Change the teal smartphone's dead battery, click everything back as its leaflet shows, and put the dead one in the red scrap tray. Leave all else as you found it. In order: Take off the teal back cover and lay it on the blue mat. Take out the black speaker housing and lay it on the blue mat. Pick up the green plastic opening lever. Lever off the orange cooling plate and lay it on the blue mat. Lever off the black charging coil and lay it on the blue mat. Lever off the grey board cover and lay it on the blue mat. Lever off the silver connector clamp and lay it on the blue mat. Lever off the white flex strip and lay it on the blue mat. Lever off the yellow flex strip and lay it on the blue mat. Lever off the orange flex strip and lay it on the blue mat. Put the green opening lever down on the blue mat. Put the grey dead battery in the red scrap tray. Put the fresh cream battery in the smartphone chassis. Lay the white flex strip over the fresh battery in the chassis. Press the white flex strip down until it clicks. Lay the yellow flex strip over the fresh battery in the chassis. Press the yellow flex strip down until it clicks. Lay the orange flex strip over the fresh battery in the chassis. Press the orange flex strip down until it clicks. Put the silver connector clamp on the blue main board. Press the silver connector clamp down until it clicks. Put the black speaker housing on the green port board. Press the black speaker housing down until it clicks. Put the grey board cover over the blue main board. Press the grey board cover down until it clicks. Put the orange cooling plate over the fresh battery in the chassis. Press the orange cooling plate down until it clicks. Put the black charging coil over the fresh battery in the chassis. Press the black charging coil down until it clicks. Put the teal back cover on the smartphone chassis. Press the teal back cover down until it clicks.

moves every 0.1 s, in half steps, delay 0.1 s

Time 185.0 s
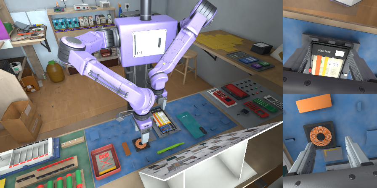C539 R499646358500600500459500591063e430563397 L518650402500600500591500541078e565537440

L499492502
L499494502
L500496500
hold
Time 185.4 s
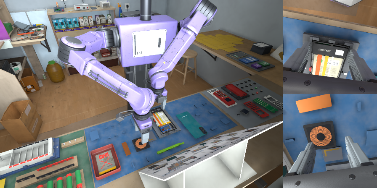C539 R499646358500600500459500591063e430563397 L517649402500600500591500541078e565537440

L500498500500500500493
hold
hold
hold
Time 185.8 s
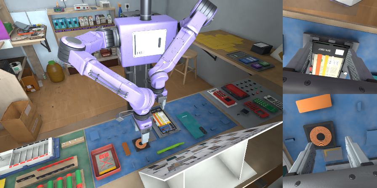C539 R499646358500600500459500591063e430563397 L517649402500600500591500541071e566537440

L500500500500500500481
hold
L503500499500500500483
hold
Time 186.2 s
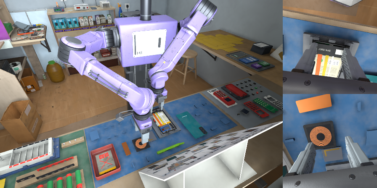C539 R499646358500600500459500591063e430563397 L517649402500600500591500541038e566537440

L502502501500500500495
L500506500
L500510500
L500512500
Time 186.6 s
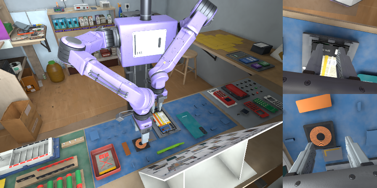C539 R499646358500600500459500591063e430563397 L518650402500600500591500541030e566537440

L500512500
L500516500
L500518500
L500520500
